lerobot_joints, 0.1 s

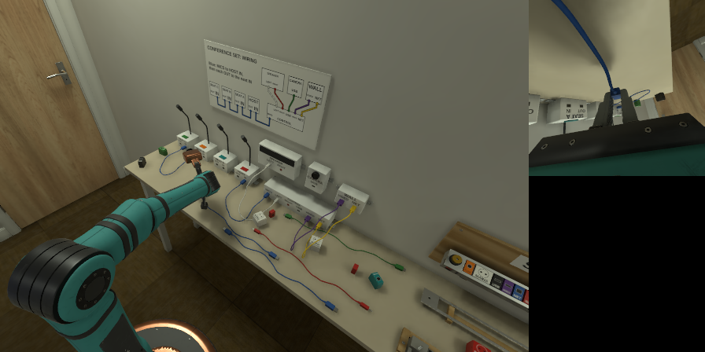R joints -32 -2 119 54 40 -81, 551 438 66, 16 71 -69, -98 22 1, 15. Base. Camera 180 -367 880, 53 54 -65, 74 -67 5
{"j1.pos": -31.7, "j2.pos": -1.9, "j3.pos": 119.4, "j4.pos": 53.8, "j5.pos": 39.9, "j6.pos": -81.3, "grip.pos": 14, "forward.pos": 0.0, "left.pos": 0.0, "turn_left.pos": 0.0}

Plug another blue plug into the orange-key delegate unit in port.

{"j1.pos": -40.0, "j2.pos": 1.0, "j3.pos": 116.4, "j4.pos": 46.0, "j5.pos": 26.0, "j6.pos": -61.2, "grip.pos": 0, "forward.pos": 0.2, "left.pos": 0.0, "turn_left.pos": 0.0}
